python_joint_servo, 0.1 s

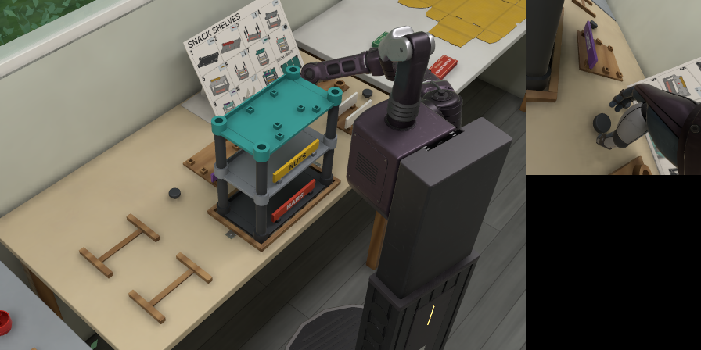R joints 78 30 -107 66 119 -33 -46, 582 -79 41, 1 2 -100, 46 89 2, 50, tips 13 8 104, 20 70 105, 5 70 105, -8 34 56, -18 33 50. Torso joints 686. Base. Camera -668 874 1405, 57 -41 -71, -58 -82 1
arm.servo_j([1.358, 0.531, -1.867, 1.155, 2.076, -0.570, -0.799])
arm.gripper.move(0.050)
arm.move_thumb(0.013, 0.008, 0.104)
arm.move_index(0.020, 0.070, 0.105)
arm.move_middle(0.005, 0.070, 0.105)
arm.move_ring(-0.008, 0.034, 0.056)
arm.move_little(-0.018, 0.033, 0.050)
torso.move(0.686)
base.move(0.000, 0.000, 0.000)

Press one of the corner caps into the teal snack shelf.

arm.servo_j([1.312, 0.513, -1.842, 1.109, 2.079, -0.566, -0.840])
arm.move_ring(-0.008, 0.033, 0.056)
arm.move_little(-0.017, 0.033, 0.050)
